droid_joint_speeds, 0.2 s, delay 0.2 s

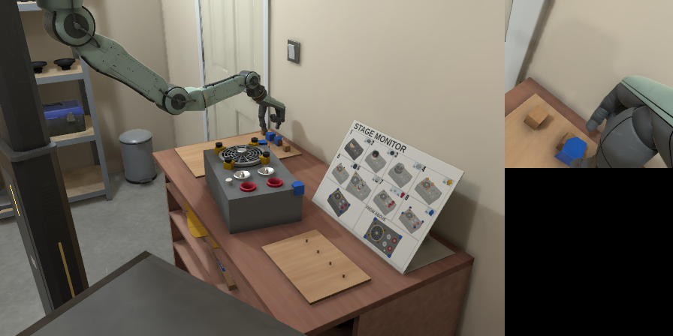R joints 3 41 57 -5 -61 9, 842 -37 76, 0 0 -100, 98 -18 0, 28, tips 19 24 149, 19 89 150, 8 53 89, -13 48 80. Torso joints 714. Base. Camera -373 -1303 747, 59 68 -45, 75 -66 -2

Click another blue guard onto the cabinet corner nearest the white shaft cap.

[0.00, 0.00, -0.16, -0.01, 0.16, 0.02, 0.76, 0.000, 0.000, 0.000, 0.000, 0.000, 0.000, 0.000, 0.000, 0.000, 0.000, 0.000, 0.000, 0.000, 0.000, 0.000, 0.00]
